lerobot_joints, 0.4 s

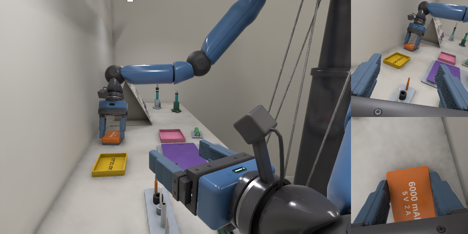R joints 13 31 56 22 -86 94, 629 -258 28, 12 35 -93, 95 -32 0, 59. L joints 27 25 49 86 -104 74, 559 214 143, 21 -98 0, -98 -21 0, 82. Torso joints 713. Base. Camera 680 489 277, -35 -91 -24, -93 36 3
{"right_j1.pos": 13.0, "right_j2.pos": 31.5, "right_j3.pos": 56.0, "right_j4.pos": 21.7, "right_j5.pos": -85.5, "right_j6.pos": 94.4, "right_grip.pos": 63, "left_j1.pos": 26.6, "left_j2.pos": 25.3, "left_j3.pos": 49.0, "left_j4.pos": 86.0, "left_j5.pos": -104.2, "left_j6.pos": 73.7, "left_grip.pos": 87, "t1.pos": 712.8, "forward.pos": 0.0, "left.pos": 0.0, "turn_left.pos": 0.0}

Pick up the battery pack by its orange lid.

{"right_j1.pos": 10.9, "right_j2.pos": 27.7, "right_j3.pos": 68.5, "right_j4.pos": 21.8, "right_j5.pos": -93.0, "right_j6.pos": 99.4, "right_grip.pos": 51, "left_j1.pos": 26.7, "left_j2.pos": 25.2, "left_j3.pos": 49.1, "left_j4.pos": 86.0, "left_j5.pos": -104.3, "left_j6.pos": 73.7, "left_grip.pos": 87, "t1.pos": 712.8, "forward.pos": 0.0, "left.pos": 0.0, "turn_left.pos": 0.0}
